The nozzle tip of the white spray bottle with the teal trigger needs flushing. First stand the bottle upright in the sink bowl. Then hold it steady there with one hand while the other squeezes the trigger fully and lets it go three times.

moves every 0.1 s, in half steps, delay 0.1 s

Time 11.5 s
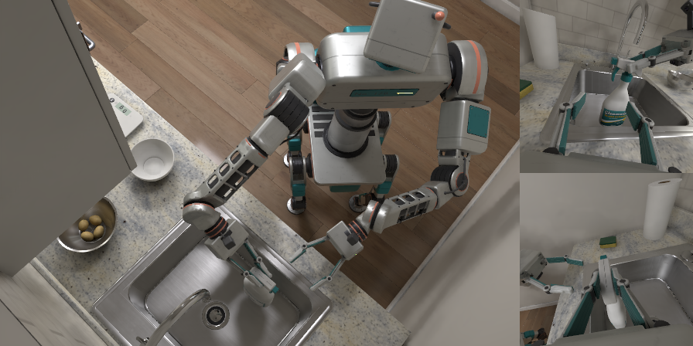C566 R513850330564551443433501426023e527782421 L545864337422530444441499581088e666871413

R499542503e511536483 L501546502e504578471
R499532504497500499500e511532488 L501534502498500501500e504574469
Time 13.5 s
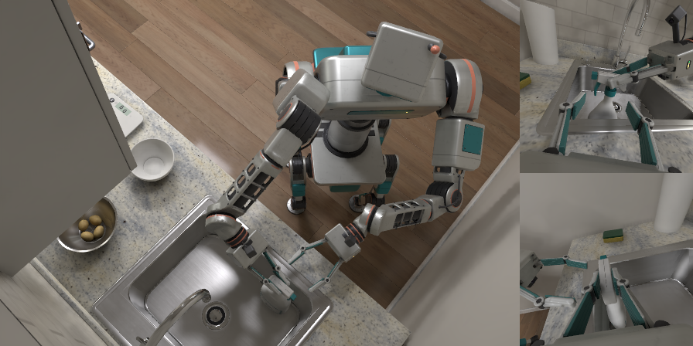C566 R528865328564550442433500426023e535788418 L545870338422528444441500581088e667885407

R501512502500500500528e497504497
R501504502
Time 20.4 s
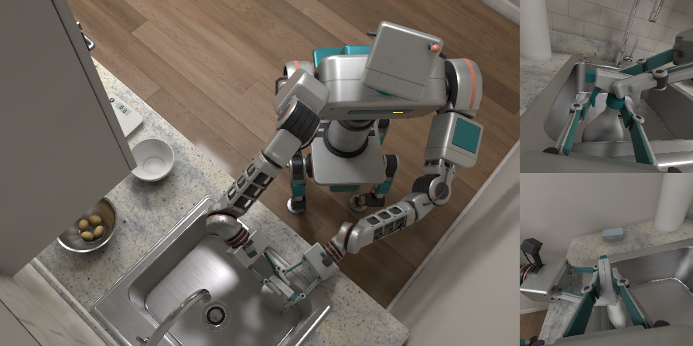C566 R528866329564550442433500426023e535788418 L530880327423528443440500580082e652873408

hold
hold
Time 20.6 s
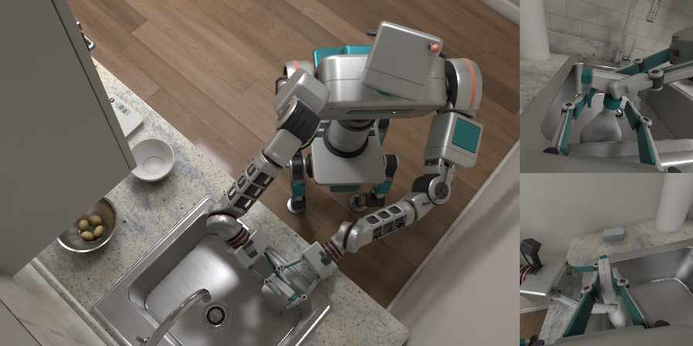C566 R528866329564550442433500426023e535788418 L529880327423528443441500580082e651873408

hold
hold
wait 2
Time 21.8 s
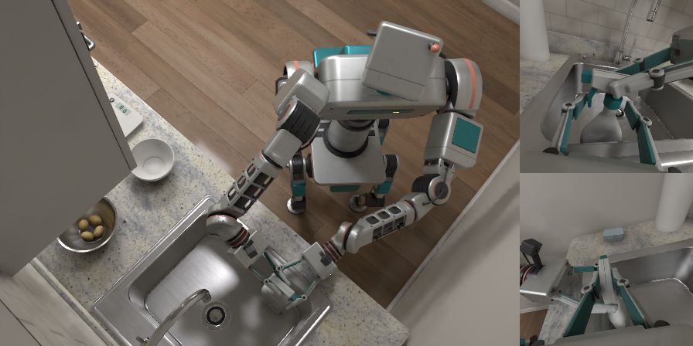C566 R528866329564550442433500426023e535788418 L530880327423528443441500580082e652873407

L554478538
L572470553
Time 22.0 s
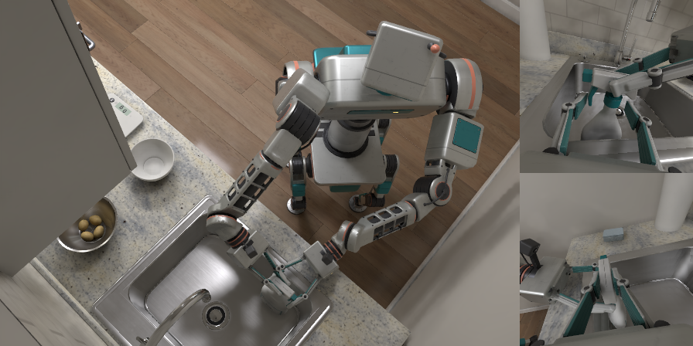C566 R528866329564550442433500426026e535788418 L532879328423528443440500580088e657875406

R501498502 L583460562
R499496503 L587456565
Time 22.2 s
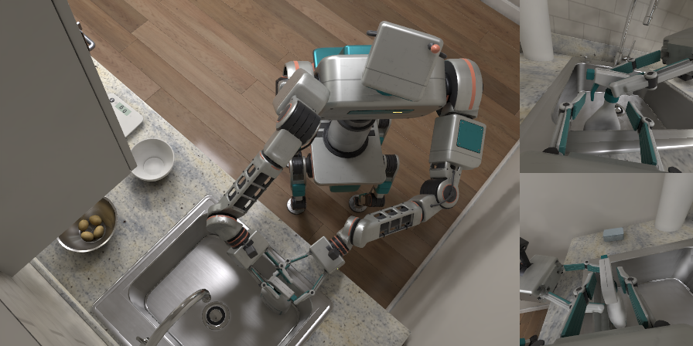C566 R528866329564550442433500426064e535788418 L538877333423528443440500580088e665877405

R491490510 L578456557
R478484521e494492508 L561464546
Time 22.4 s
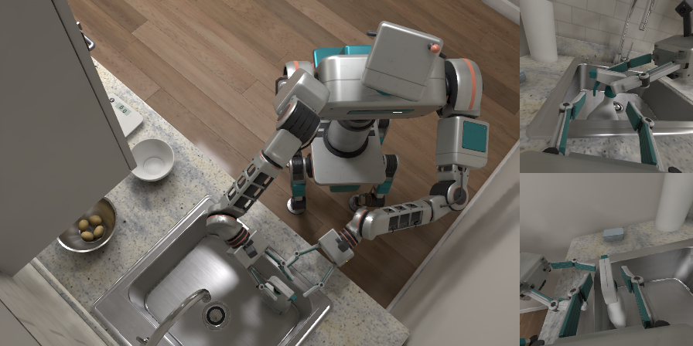C566 R528866329564550442433500426064e535788418 L545873338423528443440500580088e673878404

R460470536e487484517 L538476529
R447458547500500500508e487478524
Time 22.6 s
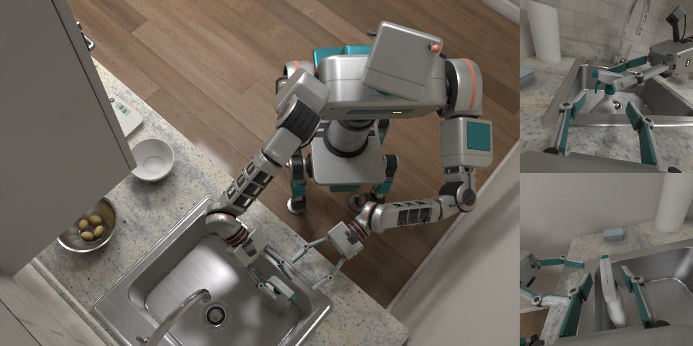C566 R526864331564550442433500426064e534787420 L550870341423528443440500580088e677877403

R439442556e484472531 L506496506
R438436558500500500512e482472534
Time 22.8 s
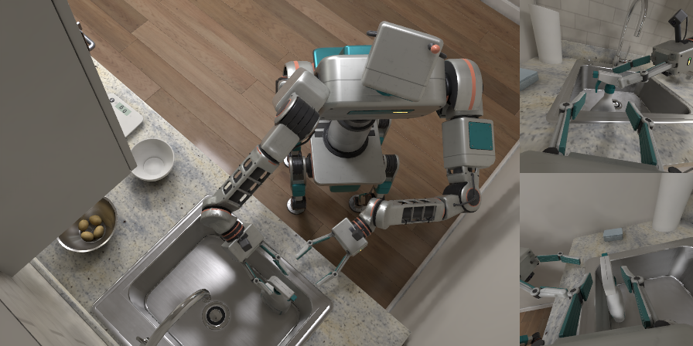C566 R522861334564550442433500426065e533784422 L551869342423528443440500580088e678877403

R444440552e482474532
R455452540e488484521
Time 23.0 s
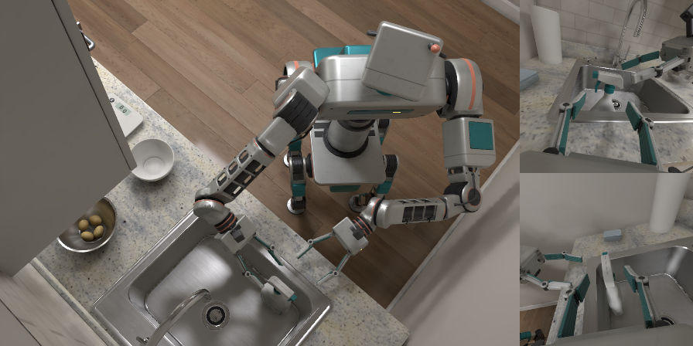C566 R516856339564550441433500426076e532782425 L551869343423528443441500580088e678877403

R471468525e493492511
L500500500
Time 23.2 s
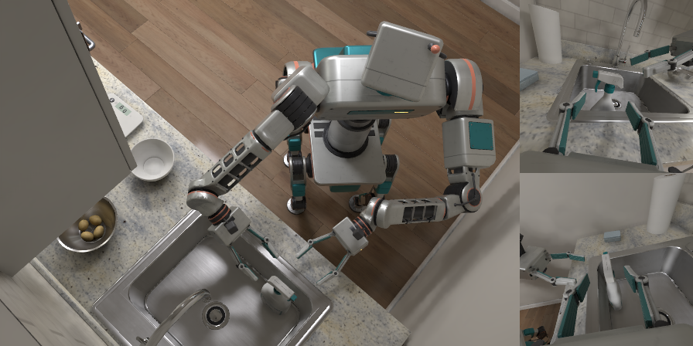C566 R513852342564550441433500426076e531781426 L551869343423528443441500580088e678877403

hold
hold
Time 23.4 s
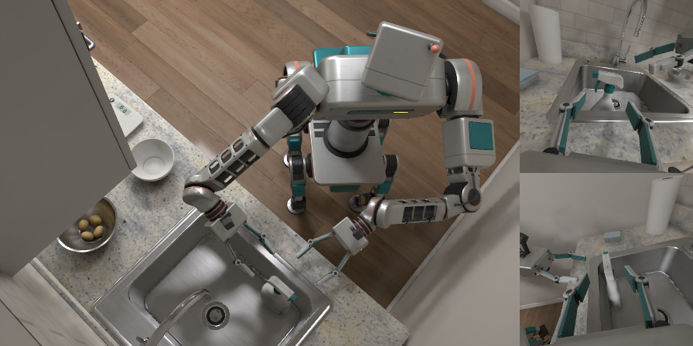C566 R512851343564550442433500426075e531781426 L551869343423528443441500580088e678877403

hold
hold
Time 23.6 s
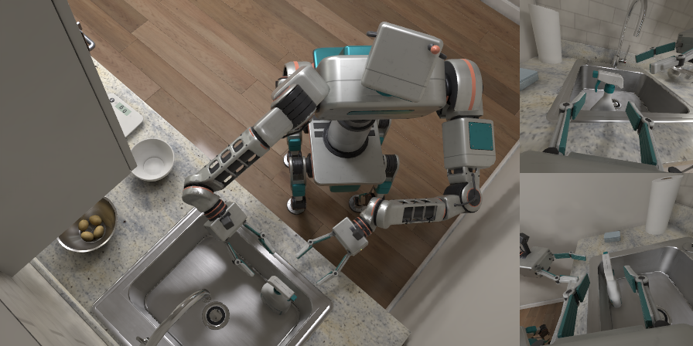C566 R512850343564550442433500426076e531781426 L551869343423528443441500580088e678877403

R500500500
hold
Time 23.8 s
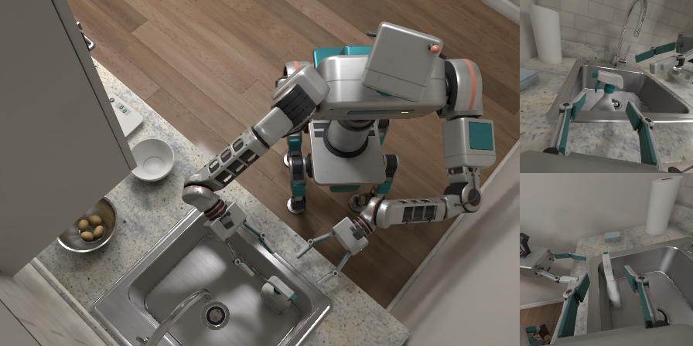C566 R512850343564550442433500426075e531781426 L551869343423528443441500580088e678877403

hold
hold
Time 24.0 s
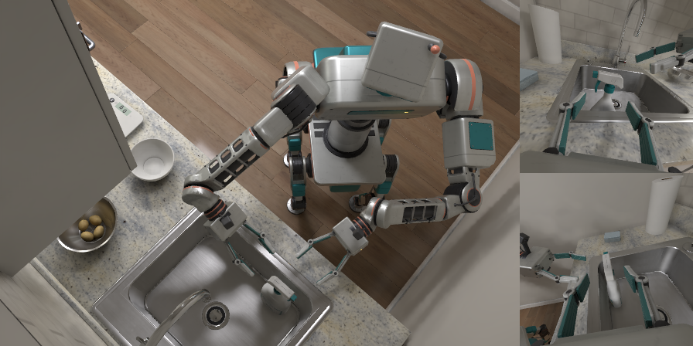C566 R512850343564550442433500426076e531781426 L551869343423528443441500580088e678877403

hold
hold
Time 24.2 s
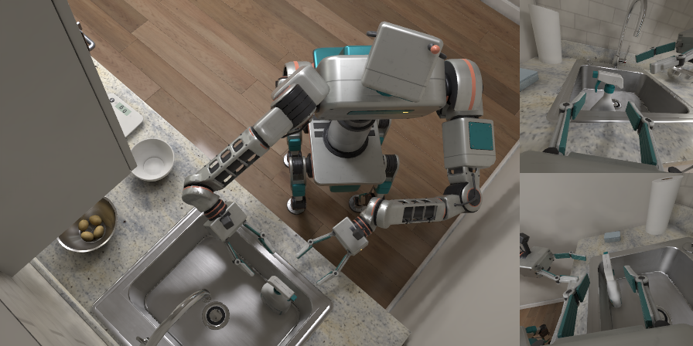C566 R512850343564550442433500426076e531781426 L551869343423528443441500580088e678877403

hold
hold
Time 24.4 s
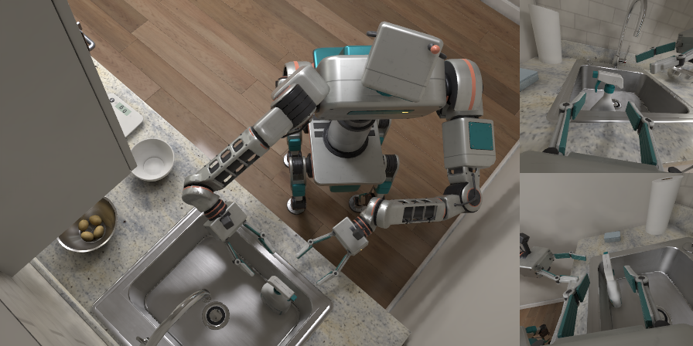C566 R512850343564550442433500426076e531781426 L551869343423528443441500580088e678877403

done
